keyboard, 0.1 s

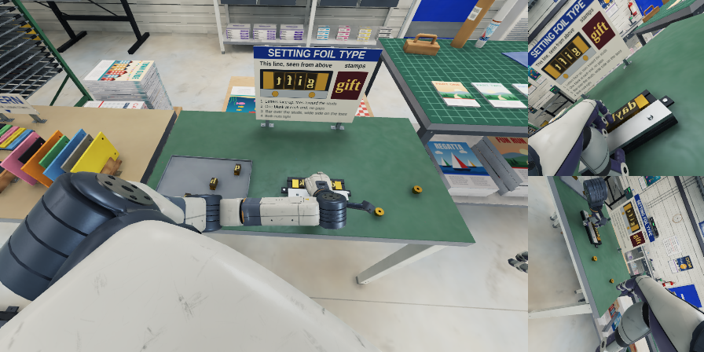R 524 440 57, 34 91 25, -41 -10 91, 96, tips 15 -12 123, 21 106 124, 4 106 125, -13 107 122, -28 104 102. L 183 623 381, 1 97 24, -4 24 -97, 30, tips 14 -15 108, 16 -77 107, 6 -44 66, -10 -42 58, -22 -40 53. Base. Head 37 54. Camera 649, 0 81 59, 100 0 0

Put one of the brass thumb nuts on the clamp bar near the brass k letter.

L> x1 thumb 1 -1 -1 middle 0 -1 1
